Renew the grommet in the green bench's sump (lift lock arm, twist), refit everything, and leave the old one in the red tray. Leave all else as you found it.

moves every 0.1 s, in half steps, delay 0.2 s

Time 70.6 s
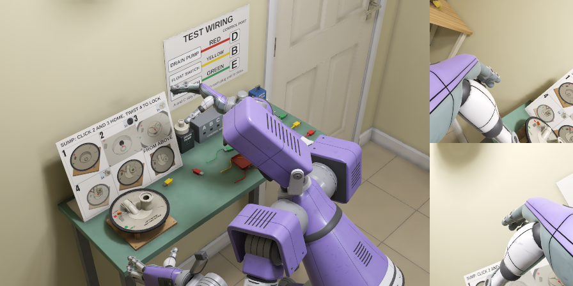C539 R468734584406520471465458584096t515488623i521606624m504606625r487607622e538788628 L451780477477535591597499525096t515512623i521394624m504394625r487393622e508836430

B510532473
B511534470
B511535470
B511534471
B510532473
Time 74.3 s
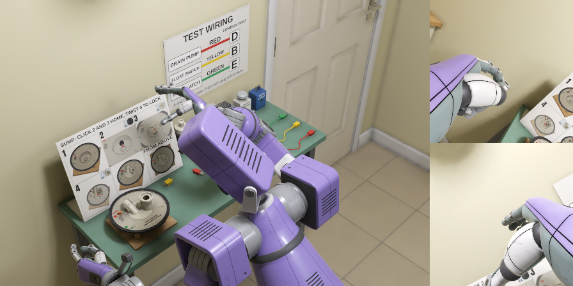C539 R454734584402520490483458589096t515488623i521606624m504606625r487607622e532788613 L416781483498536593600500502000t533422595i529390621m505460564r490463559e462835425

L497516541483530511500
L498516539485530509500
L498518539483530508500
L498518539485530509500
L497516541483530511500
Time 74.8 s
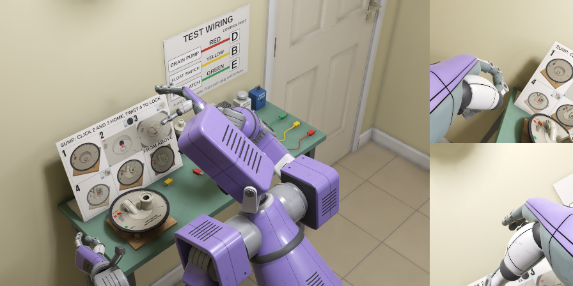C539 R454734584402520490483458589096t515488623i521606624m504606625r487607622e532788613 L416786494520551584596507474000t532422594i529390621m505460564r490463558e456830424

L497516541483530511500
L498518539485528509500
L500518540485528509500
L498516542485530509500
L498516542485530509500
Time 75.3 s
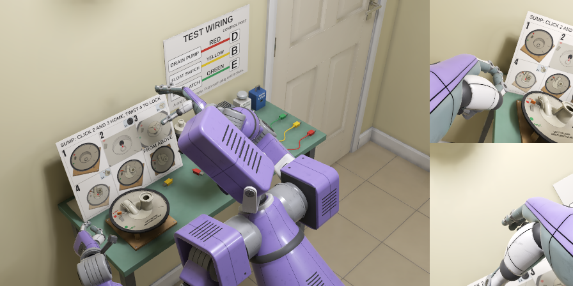C539 R454734584402520490483458589096t515488623i521606624m504606625r487607622e532788613 L416791504536565567584508447000t532422594i529390621m505460564r490463558e447821423

L498516542485528509500
L498516542483528511500
L500516540483530511500
L500518543485530509500
L501518542485528509500
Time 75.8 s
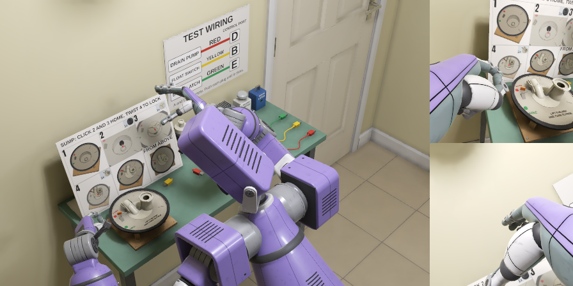C539 R454734584402520490483458589096t515488623i521606624m504606625r487607622e532788613 L416796515546578544565505424000t532422594i529390621m505460564r490463558e437805424

L501518542485528509500
L500516540485530509500
L500518540485530509500
L500516536487524508500
L500508522
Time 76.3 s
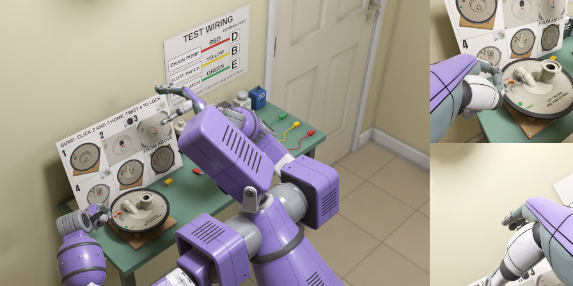C539 R454734584402520490483458589096t515488623i521606624m504606625r487607622e532788613 L416801525548586517540496409000t532422594i529390621m505460564r490463558e429774429

hold
hold
L500500500500500500500
hold
L500500500
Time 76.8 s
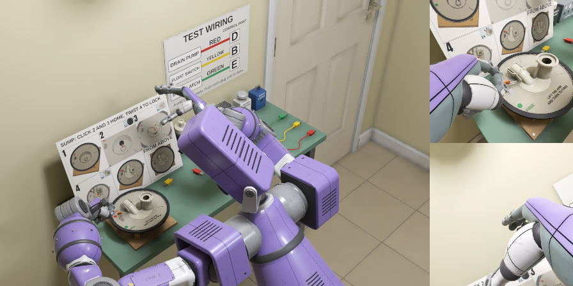C539 R454734583403520490483458589096t515488623i521606624m504606625r487607622e532788613 L416803528546588510534493406000t532422594i529390621m505460564r490463558e428767432

R501510498502500494500t500504501i500496501m500496500r500496500
R503532495506498480500t500510501i500490501m500490500r500490500
R506550492508498469500t500508502i500496501m500498500r500494500
R504556491509498465500t500502500i500499500m500499500r500499500
R504558491508498462500t500502500i500498500m500496500r500498500
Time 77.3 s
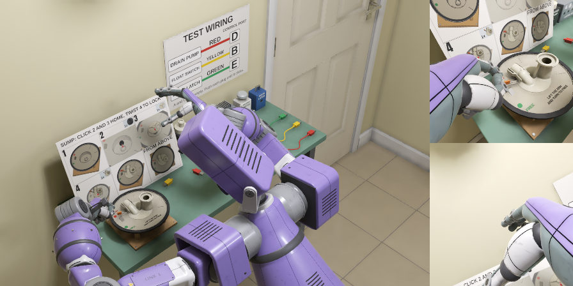C539 R455737583404527490479457588094t515492624i521600625m504602625r488602622e533788613 L416803528546588510534493406000t532422594i529390621m505460564r490463558e428767432

R504558491508498462500t500513501i500491501r500497500e505484503
R502558489510498463500t500500499i500500499m500499500r500499500e503482502
R501558488511498462500t500502500i500499500m500499500r500499500e497482501
R498554484510496463500t500511500i500493500m500495500r500493500e500470500
R492550480508496462500t500503500i500496500m500496500r500496500e501448498
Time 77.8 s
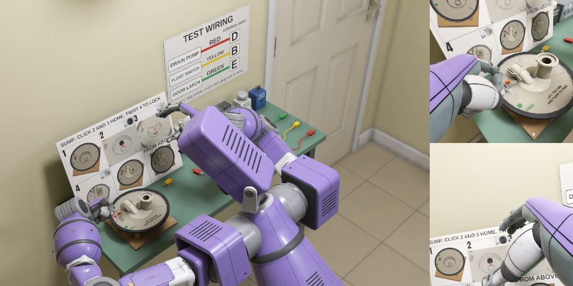C539 R456754581418557492464460584077t515503625i521594626m504597625r488597622e534785614 L416803528546588510534493406000t532422594i529390621m505460564r490463558e428767432

R484546477508498462500t500506500i500493500m500492500r500493500e494436494
R478542471510498463500t500500499m500490500r500495500e483432486
R473542468510498463500m500495500e476432479
R471540464509498465500t500502500i500497500m500495500r500495500e468430469
R469538463509498465500t500503500i500497500r500495500e467428464
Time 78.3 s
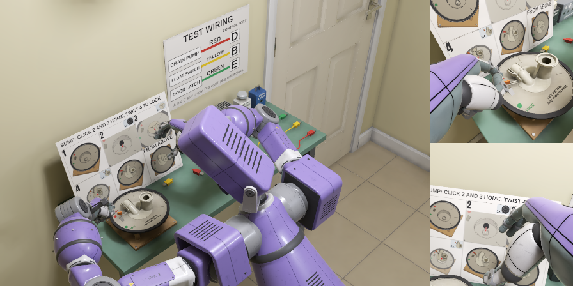C539 R453770574446584498448469579064t515508625i521587626m504586625r488589622e531768611 L416803528546588510533493406000t532422594i529390621m505460564r490463558e428767432

R468538465510498463500t500504500i500499500m500499500e461436457
R468538465508496462500t501518498i500492499m500495499e458442451
R468540465507496464500t500501500i500500499m500499500e457446445
R468540465509498465500t500496500i500499500e448464441
R468540465510498466500i500503500
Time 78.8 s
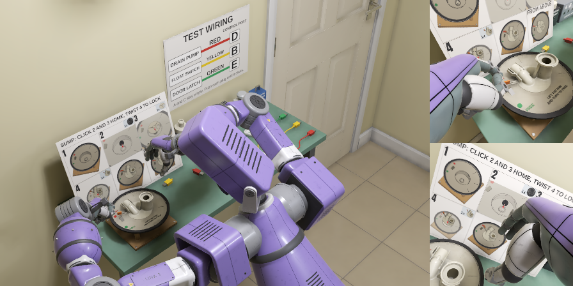C539 R446782565478598504437483576048t516519624i521581625m504582625r488584622e520751599 L416803528546588510533493406000t532422594i529390621m505460564r490463558e428767432

R469542463509498465500
R469542463509496465500e442496433
R472536470508496469500e457488435
R485520483e478490461
hold
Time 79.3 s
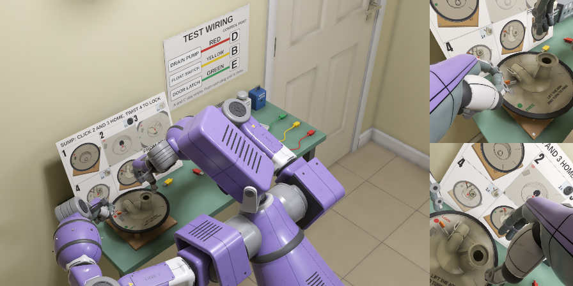C539 R439793555511598513432498574057t515511624i521583625m504583625r488584622e504748582 L416803528546588510533493406000t532422594i529390621m505460564r490463558e428767432

hold
R499498502500500500500
hold
R500500500
R502508501 L500502500
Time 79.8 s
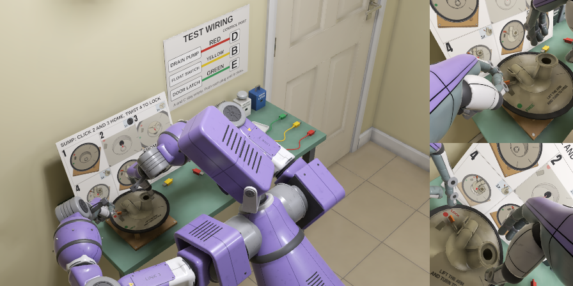C539 R438794554516598514432500573057t515511624i521583625m504583625r488584622e504748580 L416803528546588510534493406000t532422594i529390621m505460564r490463558e428767432

R498528506 L499508502
R496544509t500505500i500495500m500495500r500496500 L499512502500498500500
R499546509t500506500r500495500 L501514503
R501540506i500495500m500495500r500495500 L501512503500498500500
R501532503t500504500i500495500m500496500r500495500 L499512502500496500500
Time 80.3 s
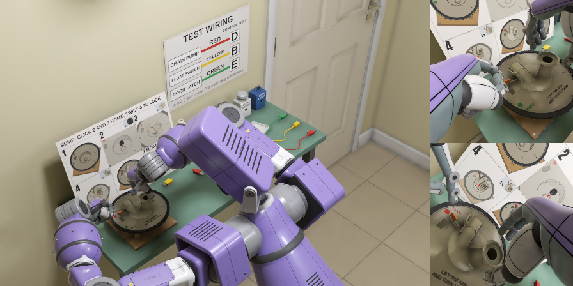C539 R438801556516598514432500573053t515513624i521581625m504580625r488581622e503752582 L416805529546588510534493406000t532422594i529390621m505460564r490463558e428768432

R500524500t500506499 L499512502
Rt499500500i500499500m500499500r500499500
Rt500504500i500497500m500498500r500499500
Rt500500501i500499500r500498500
Rt500504500i500496500m500495500r500495500
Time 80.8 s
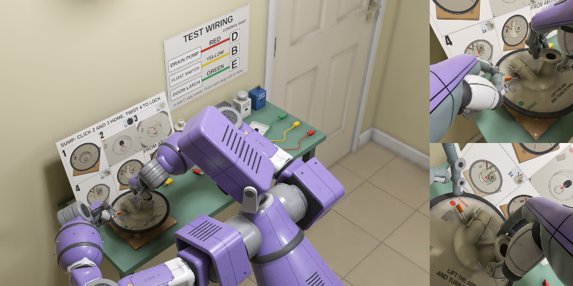C539 R438807556516598514432500573042t515519624i521575625m504575625r488576622e502754583 L416807529546588511536493407000t532422594i529390621m505460564r490463558e428768432

Rt500504500i500496500m500495500r500495500
Rt500505500i500496500m500495500r500495500
Rt500504500i500496500m500495500r500495500
Rt500499500i500496500m500495500r500495500
Ri500496500m500495500r500495500
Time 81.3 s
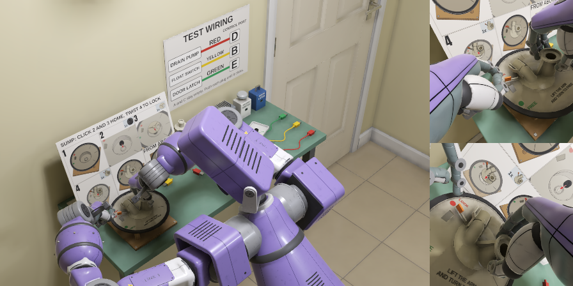C539 R438807556515598514432500573031t515523625i521570625m504569625r488570622e502754583 L416807529546588511536493407000t532422594i529390621m505460564r490463558e428768432

Ri500496500m500495500r500495500
Ri500496500m500499500r500495500
Ri500496500r500495500
Rt500502500i500501500m500498499r500496500
Rt500512497i500495498m500495498
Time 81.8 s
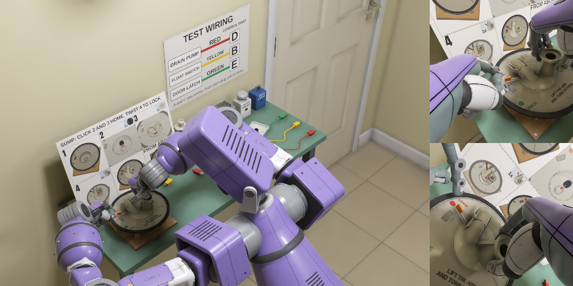C539 R438807556515598514432500573028t515522624i521565625m504564626r488562622e502754583 L416807529546588511536493407000t532422594i529390621m505460564r490463558e428768432

Rt501522494i500490496m500492497
R500500500t502525493i499486496m500491497
Rt501522494i499487496
R499498502500492500500m501491497
R497498505500480500500e511494512
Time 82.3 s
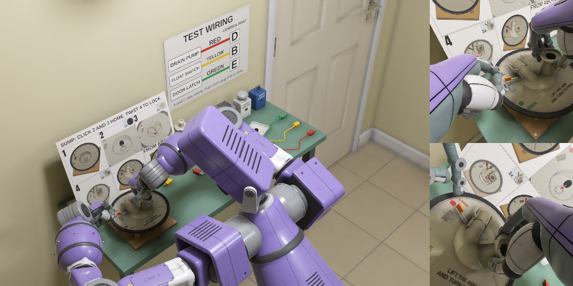C539 R438807556515598514432500573022t516526624i521563625m504563625r488559622e502754583 L416807529546588511536493407000t532422594i529390621m505460564r490463558e428768432

R497498505498476499500t501523492i500486495m501491496
R497498505498480499500t500527491i500485495m500491496
R497498505500488500500t498531489i499483494m500491496
Rt497532488i499482493m501491496
R497498505497506501500t496532488m501491496
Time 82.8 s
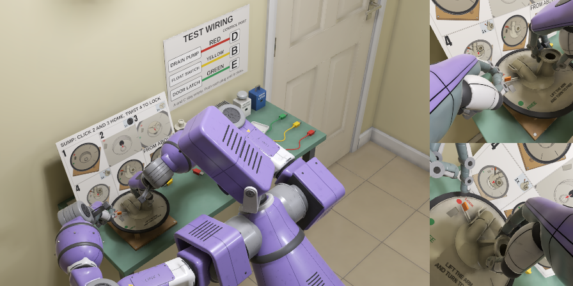C539 R438807556513598517422500563021t520526624i521562625m504562625r488559622e505754586 L416807529546588511536493407000t532422594i529390621m505460564r490463558e428768432

R498498503497518501500
R496498502498516499500
hold
R498498503
Rt497531488
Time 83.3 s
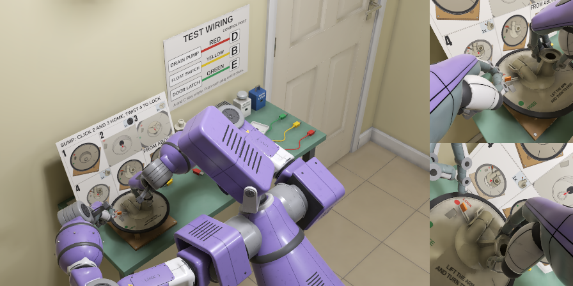C539 R438807556514598516426499568021t518526624i521562625m504562625r488559622e504754585 L416807529546588511536493407000t532422594i529390621m505460564r490463558e428768432

hold
L499510502
L499522504500502500500
L498526506500504500500
L499524504
L501520503
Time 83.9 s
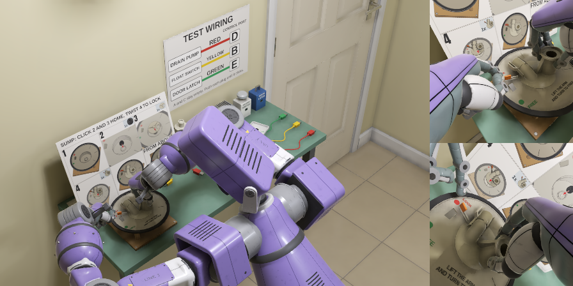C539 R438807556514598516427499568021t517527624i521562625m504562625r488559622e503754585 L416810530546588511535493407000t532422594i529390621m505460564r490463558e427768433

Rt496531488i499483493m501489495 L501516503
L503510502
L509504504
L509498504
L508494503
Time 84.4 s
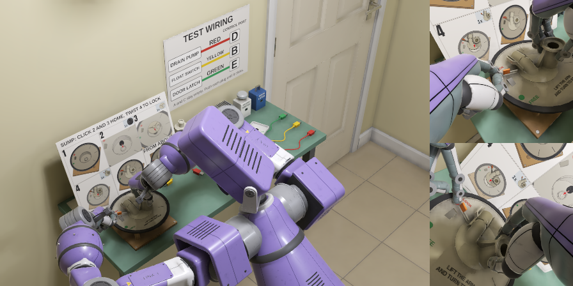C539 R438807556514598516427499568021t517527624i521562625m504562625r488559622e503754585 L417814530546588510534493406000t532422594i529390621m505460564r490463558e427769433

L505492503
L505490503i503500500
Rt495531488 L508488503i504500500
L508488503i504500500
Li505501500
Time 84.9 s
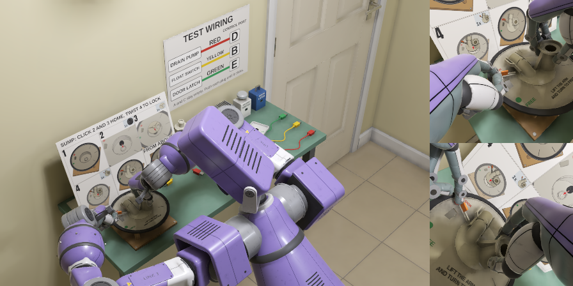C539 R438807556514598516427499568021t517526624i521562625m504562625r488559622e503754585 L418813531546588511535493407000t532422594i526390621m505460564r490463558e427768433

hold
Li505501500
hold
hold
R498498506498486499500 L507498500500500500500
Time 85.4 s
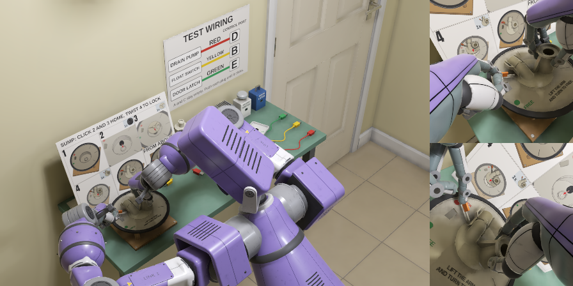C539 R438807556514598516427499568021t517526624i521562625m504562625r488559622e503754584 L418811531546588511535493407000t532422594i528390621m505460564r490463558e427768432

R496498509498474499500 L511498498500498500500
R496498509498470499500t494531488 L514500493500496500500i504501500
R493498510498470499500 L515502491500494500500i505500500
R493498510498472499500e521500523 L518502491498492499500
R494498508498472499500 L518502491498492499500i505498499
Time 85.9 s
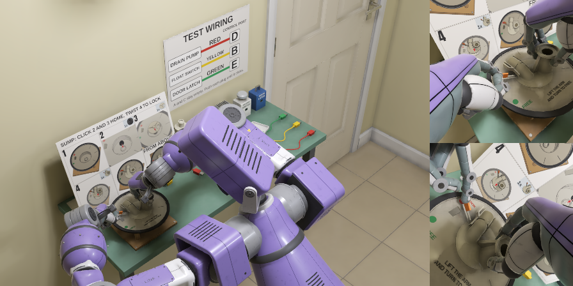C539 R437807556511598518418499557021t517526624i521562625m504562625r488559622e506754588 L419811530545588513538494408000t532422594i528391622m505460564r490463558e428771430

R494498508498470499500 L518502491498492499500
R494498508497470498500 L519502493498492499500i504498499
R497498505497480498500 Li498499500
Li496500500
L500500500500500500500
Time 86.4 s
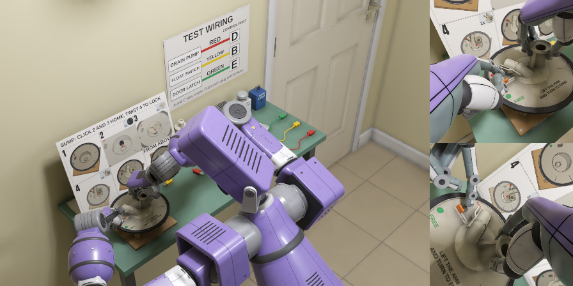C539 R436807558506598520405499532021t513527623i521562625m504564625r488559622e511756594 L424811528544588517547493412000t532422594i533390621m505460564r490463558e430785427

R501498503 L500500500
hold
L501498498
L505496489500494500500
R501498503499498497500 L506492480500488500500e509570501
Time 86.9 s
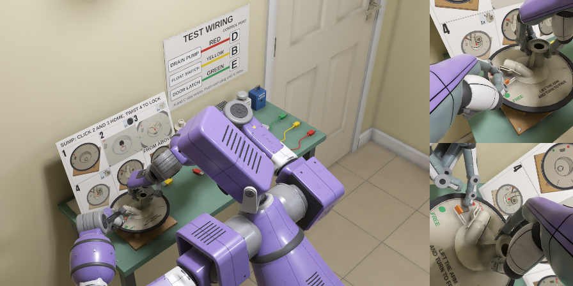C539 R436807558505598520405498530021t513527623i521562624m504564625r488559622e511756594 L424811527544588517548493412000t532422594i529390621m505460564r490463558e430785427

R498498503499486497500t499530489i499483494m501486495r500499499 L504488476500488500500e511566498
R497498505499474497500 L500482478500490500500
R497498505499468497500 L495476482498496503500
R494498506501468496500 L487470487496504507500
R497494505499480494500t500530489m501486494 L484476495492514512500
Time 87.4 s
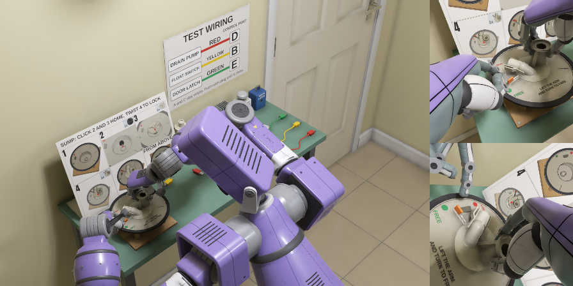C539 R435807559502598521402498518021t513527623i521563625m504564625r488559621e514758598 L424808522542588521555494417000t532422594i529390621m505460564r490463558e432798426

R498490503 L483482501491520518500
L483486503490524522500
R503496499 L485488504490526522500
Rt502529489r500497499 L484488506489526524500
L484490506488524521500
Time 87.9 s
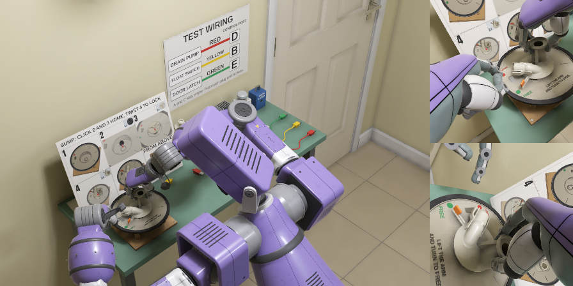C539 R434806559501598521400500506021t513528623i521563625m505565626r487560622e515759599 L419802521530595508542494409000t532422594i529390621m505460564r490463558e430780427

L491494503494514513500
hold
hold
L502500501500500500500
L502500501
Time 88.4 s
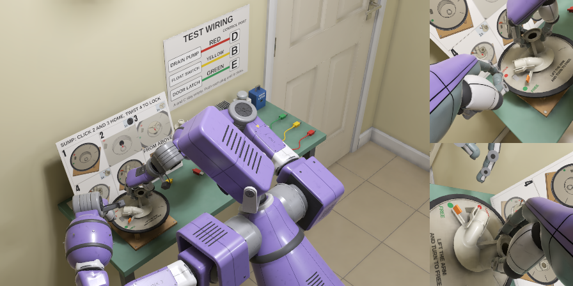C539 R434806559501598521400500506021t513528623i521563625m505565626r487559622e515759599 L416801521519598499530493405000t532422594i529390621m505460564r490463558e430770428

Rt503529489m500485493
R500490500
R502478501e507480497
R507466507t503526491i499484494m500486494e513478502
R517462518t502519495i499488496m500488495r500499500e522484510
